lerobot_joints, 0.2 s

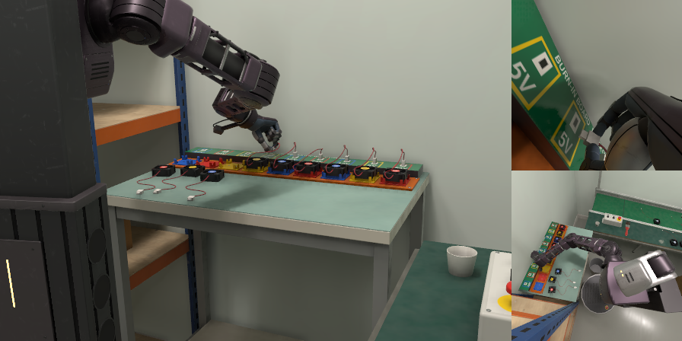R joints 54 36 -73 73 10 -77 55, 598 -302 43, -5 -53 -85, 96 -26 11, 4, tips 14 26 90, 15 47 92, 5 38 53, -9 36 47, -19 35 43. Torso joints 701. Base. Camera -884 -584 379, 94 22 -25, 22 -98 -3
{"j1.pos": 54.0, "j2.pos": 35.7, "j3.pos": -73.1, "j4.pos": 73.3, "j5.pos": 10.0, "j6.pos": -76.9, "j7.pos": 55.4, "grip.pos": 5, "thumb_x.pos": 14.3, "thumb_y.pos": 26.1, "thumb_z.pos": 90.2, "index_x.pos": 15.3, "index_y.pos": 47.4, "index_z.pos": 92.2, "middle_x.pos": 5.4, "middle_y.pos": 37.7, "middle_z.pos": 53.0, "ring_x.pos": -8.7, "ring_y.pos": 36.4, "ring_z.pos": 47.3, "little_x.pos": -18.7, "little_y.pos": 34.6, "little_z.pos": 43.2, "t1.pos": 701.5, "forward.pos": 0.0, "left.pos": 0.0, "turn_left.pos": 0.0}

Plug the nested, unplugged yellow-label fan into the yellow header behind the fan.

{"j1.pos": 54.7, "j2.pos": 33.0, "j3.pos": -73.0, "j4.pos": 66.6, "j5.pos": 9.5, "j6.pos": -73.7, "j7.pos": 54.7, "grip.pos": 0, "thumb_x.pos": 14.8, "thumb_y.pos": 33.0, "thumb_z.pos": 87.2, "index_x.pos": 16.8, "index_y.pos": 39.5, "index_z.pos": 87.9, "middle_x.pos": 5.3, "middle_y.pos": 37.7, "middle_z.pos": 52.9, "ring_x.pos": -8.8, "ring_y.pos": 36.6, "ring_z.pos": 47.0, "little_x.pos": -17.9, "little_y.pos": 34.8, "little_z.pos": 43.6, "t1.pos": 701.5, "forward.pos": 0.0, "left.pos": 0.0, "turn_left.pos": 0.0}
